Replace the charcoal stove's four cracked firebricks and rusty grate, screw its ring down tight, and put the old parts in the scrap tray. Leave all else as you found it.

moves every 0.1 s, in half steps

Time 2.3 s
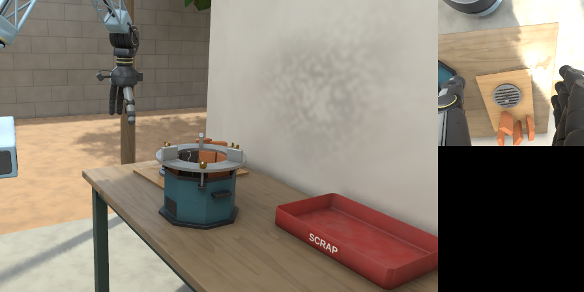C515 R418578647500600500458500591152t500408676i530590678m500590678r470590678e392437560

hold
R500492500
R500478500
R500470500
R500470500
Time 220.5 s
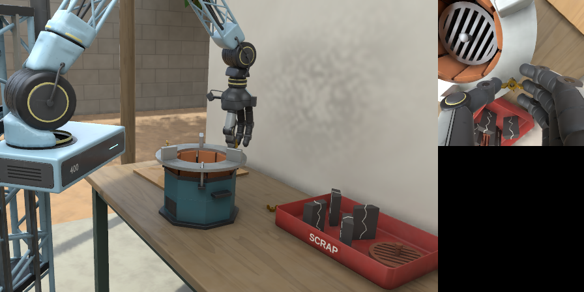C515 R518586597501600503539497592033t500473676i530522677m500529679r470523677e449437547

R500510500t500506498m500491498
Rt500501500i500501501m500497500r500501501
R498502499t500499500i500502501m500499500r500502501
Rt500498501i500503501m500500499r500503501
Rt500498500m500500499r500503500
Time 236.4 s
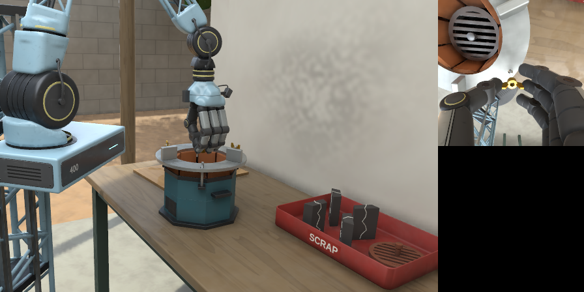C515 R493577548502600498561497420033t500474675i530521677m500530679r470522676e417422529

hold
R500502500
R501514503
R502528505
R502530505498500499500
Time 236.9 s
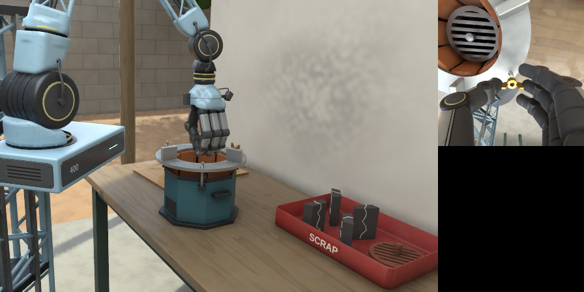C515 R493580548502600497560497420033t500473675i530521677m500529679r470522676e419423533

R501524503
R498516499
R497512496
R496508498
R496508498
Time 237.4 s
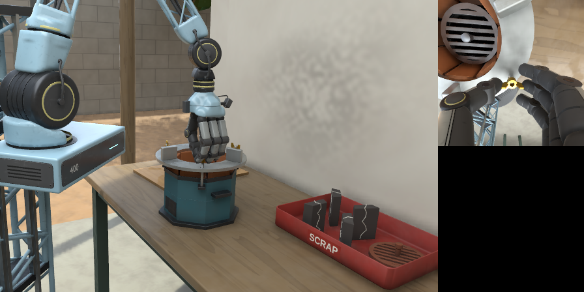C515 R493584548502600497560496420033t500473675i530521677m500529679r470522676e422424536

R500506500
R500506500
R500506500
R500506500
hold
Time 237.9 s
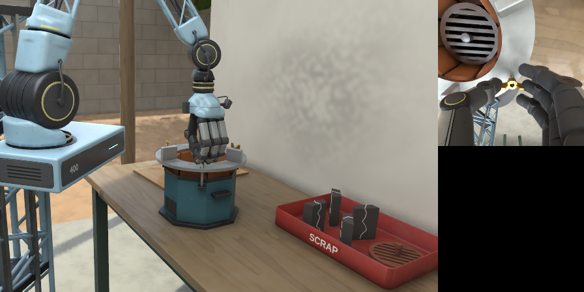C515 R493585548502600497560496420032t500473675i530521677m500529678r470522676e422424537

hold
R500496500
R503490499
R503490499
R500496500
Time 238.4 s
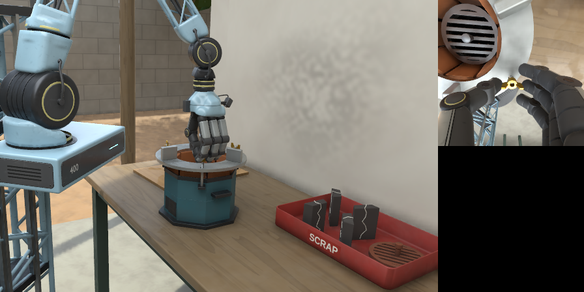C515 R493583548502600497560496420033t500473675i530521677m500529679r470522676e421424536

R500504500
R500508500
R498510499
R498508499
R498506499
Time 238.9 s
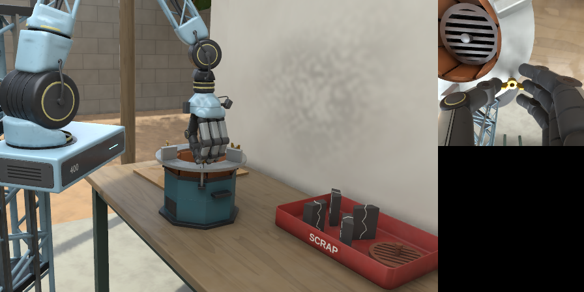C515 R493585548502600497560496420033t500473675i530521677m500529678r470522676e422424537

R500508500
hold
hold
hold
R498486499
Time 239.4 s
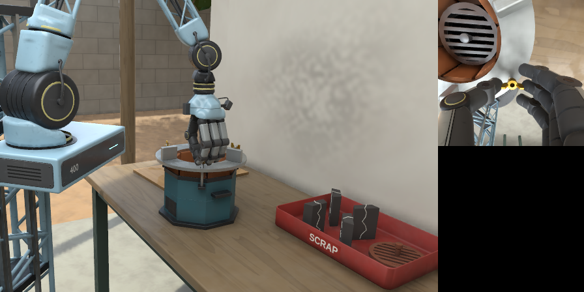C515 R493586548502600497560496420033t500473675i530521677m500529678r470522676e423425538

R501464503
R514452512
R535456524e489498499
R564462546501500498500e510508528
R586468565502500496500e530518550
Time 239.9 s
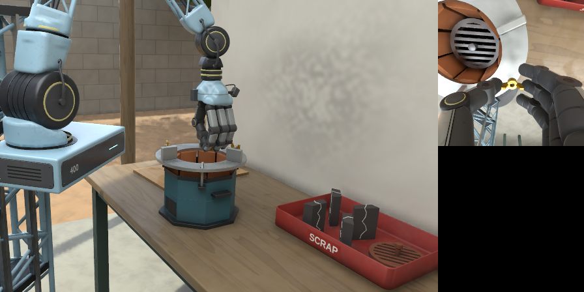C515 R500575553503600497560496420033t500473675i530521677m500529679r470522676e420424536

R600478575503500495500e545526563
R606490578e553534570
R604506577505500496500e563544573
R600528575505500496500
R591558568503498495500
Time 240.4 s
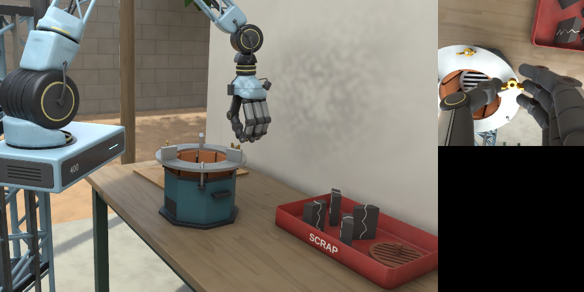C515 R527575574505600499560496420033t500473675i530521677m500529679r470522676e435434555

R579582559503500495500
R569600549503500495500
R561608542503500495500
R552616538
R547618535505500496500
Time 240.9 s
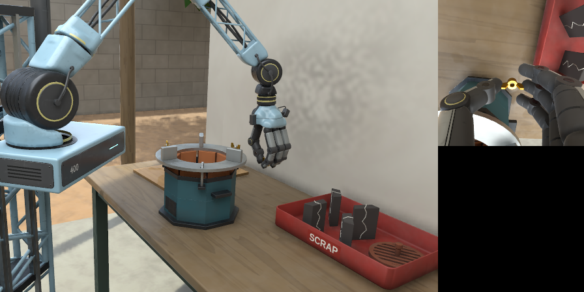C515 R545600587508600500560496420033t500473675i530521677m500529679r470522676e456453571

R542622532
R537620525t500508499m500485496
R526612519502500496500
R517596514
R509568505502500496500m500487497
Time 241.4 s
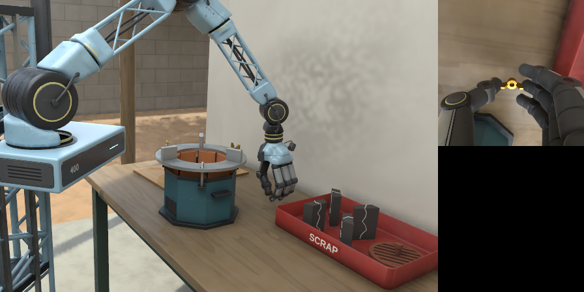C515 R553629594509600502560496420033t500473676i530521677m500529678r470522676e473474578

R504544502t500507498m500488497r500500501
R499530497t500506498i500501500m500489497r500501501
R499526497t500504499i500502501m500490498r500502501
R499516497t500503499m500491498e503510506
Rt500504499i500502501m500492499
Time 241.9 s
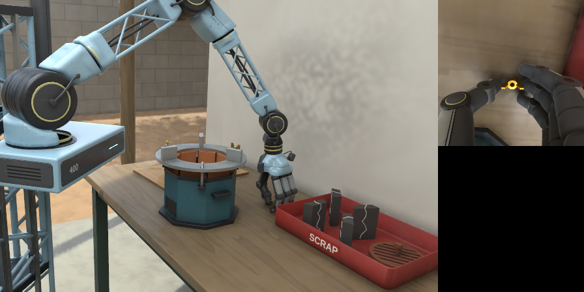C515 R554637594510599503560496420033t500473676i530522677m500530679r470523677e476478579

R498512499t500505499i500501500m500491498
Rt500507499i500500499m500490498
Rt500505499m500492498r500499500
Rt500502499i500499500m500497499
R499510497t500499500i500501501m500501500r500500501
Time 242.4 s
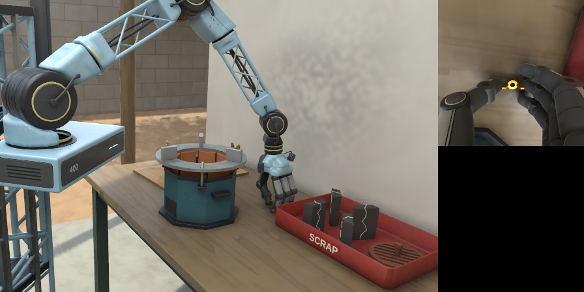C515 R554637594509600503560497420034t500473675i530522677m500531679r470523677e476478579

Rr500501500
Rt500498500i500502500r500502500
Ri500502500m500501500r500503500
Rt500495501i500504500m500503500r500505501
Rt500491501i500509500m500506499r500510501
